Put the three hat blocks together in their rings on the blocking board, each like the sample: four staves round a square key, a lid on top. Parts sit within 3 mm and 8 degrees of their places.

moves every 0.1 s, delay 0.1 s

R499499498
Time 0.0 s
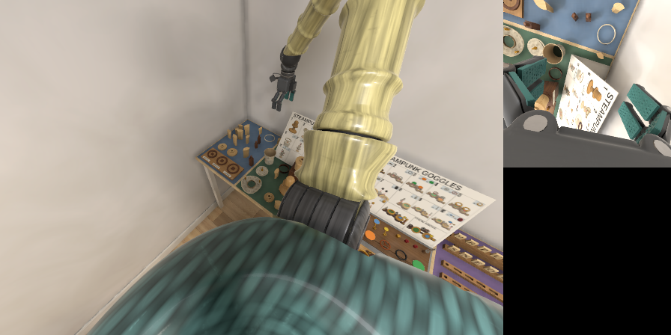C553 R542625449500600499563500578112e557482364

R498499499
B501500499
R499499499 B501500497
R499500499 B502500495
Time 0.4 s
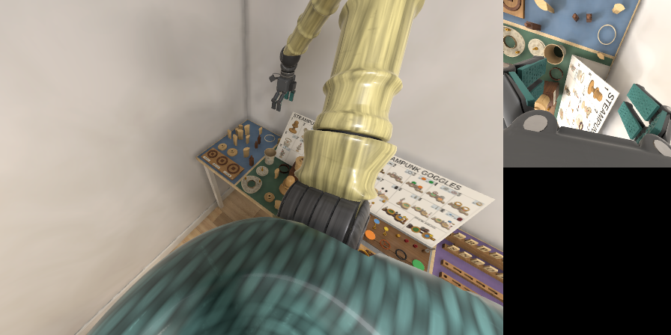C553 R542625449500600499563500578112e558482365

R498500499500499500500 B502500493
R496499499 B503500492
R493499498500499500500 B503500491
R490499497500498500500 B504500489
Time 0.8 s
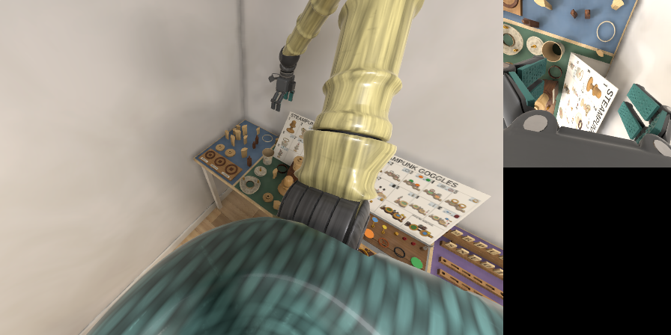C553 R541625449500600499562501578112e557482365

R489499497 B505500488
R487499497501498500500 B505500487
R485499498500498500500 B505500485
R485499497500498500500 B506500484
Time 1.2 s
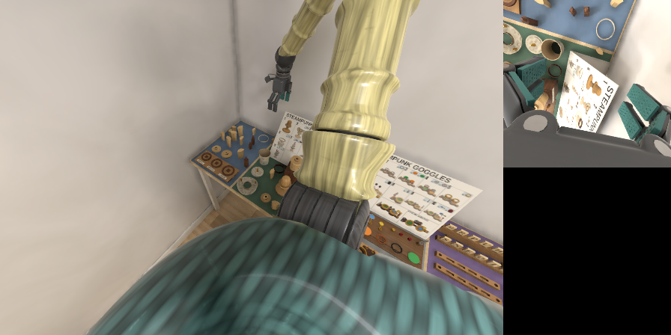C553 R536625448500600500560500580112e555482366

R484499497500497500500 B507500483
R481499497500497500500 B507500481
R479499497500497500500 B507500480
R478499496500496500500 B508500480
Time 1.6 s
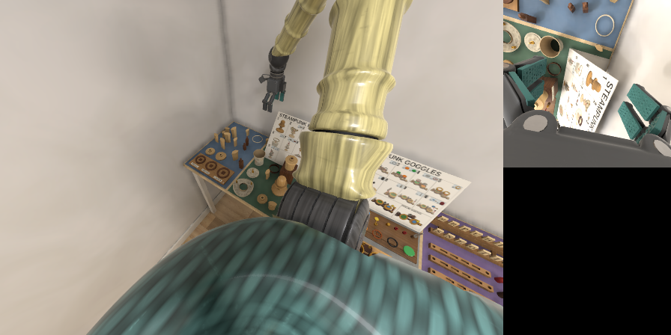C553 R529625447501600499557500582112e551481366

R477499496500496500500 B508500479
R475499496500496500500 B508500478
R475500494500496500500 B508500477
R474499494500496501500 B509500477
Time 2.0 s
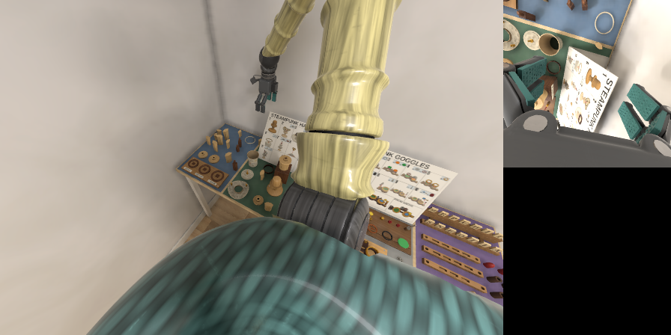C553 R518625446501600499551500586112e545481366

R473499494500496501500 B509500476
R471499493500496500500 B509500476
R471500492500496500500 B509500475
R470499492500495500500 B509500475
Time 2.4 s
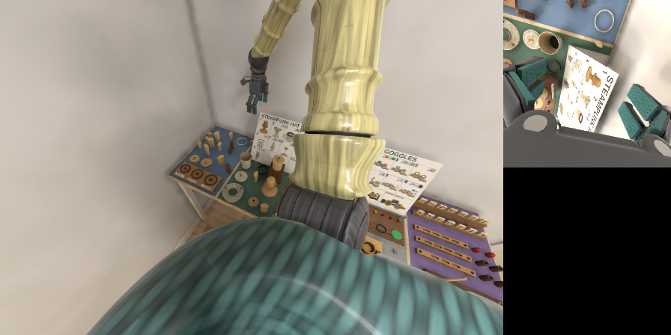C553 R506625443501600499546500589112e539480366

R471499492500495500500 B510500475
R471499491500495500500 B510500475
R470500491500495501500 B509500475
R470499490500495501500 B509500475
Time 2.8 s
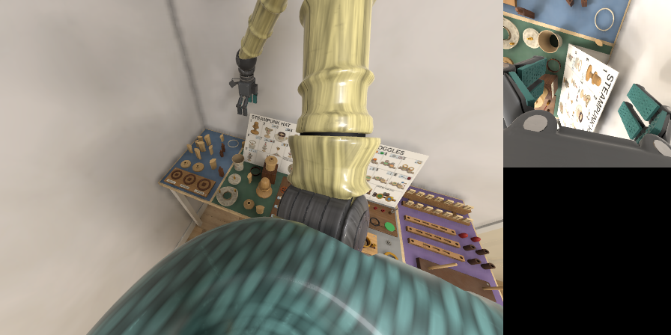C553 R494625440501600499539500592112e531479366

R471498489500496500500 B509500476
R471499489500496500500 B509500476
R470500489500495500500 B509500476
R471500489500495500500 B509500477
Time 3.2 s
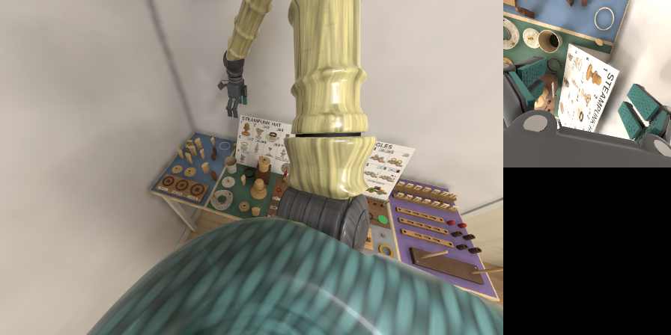C553 R483625436501600499534500594112e525479366

R473499489500496501500 B509500477
R473499488500496501500 B508500478
R474499488500496500500 B508500479
R474499487500495500500 B508500480
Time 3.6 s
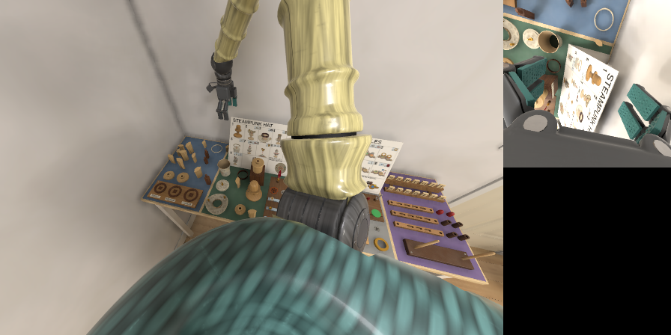C553 R469625431501600500527500596112e517479364

R475499488500495500500 B507500481
R477500489500496500500e491501499 B507500482
R479500489500497500500e491501499 B506500483
R479500489500497501500e490500498 B506500484
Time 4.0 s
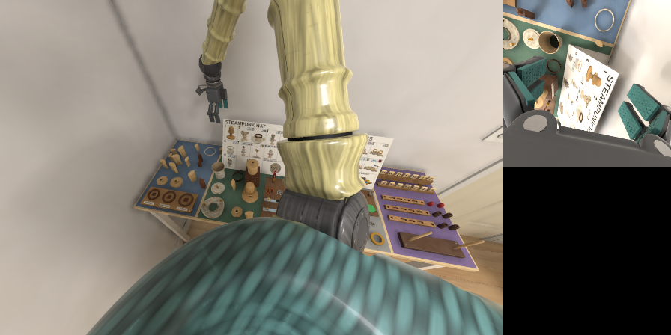C553 R459625426501600500520500598112e512478363

R480499489500497501500 B506500486
R481499490500497500500 B505500487
R483499490500497500500 B504500488
R485499491500497500500 B504500490
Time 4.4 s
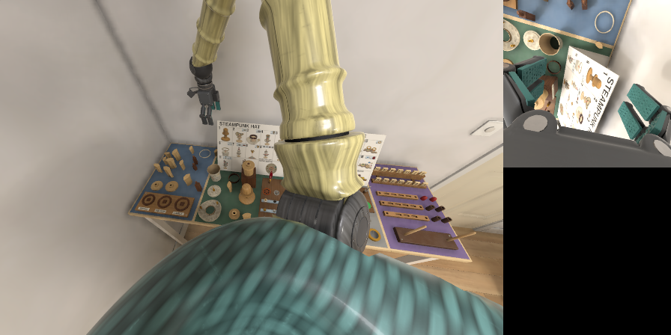C553 R452625423501600500517500599112e507478362

R487499492500498500500 B503500492
R487500494500498500500 B503500493
R489500494500498500500 B502500494
R491500495 B502500496
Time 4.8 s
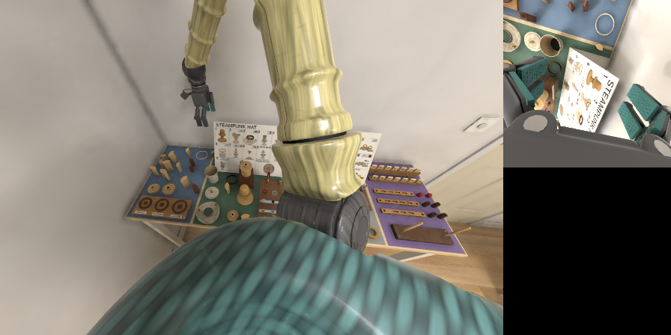C553 R445625419501600500513500599112e503478361

R493499496500499500500 B501500498
R493499497
R495500497500499500500
R496499498
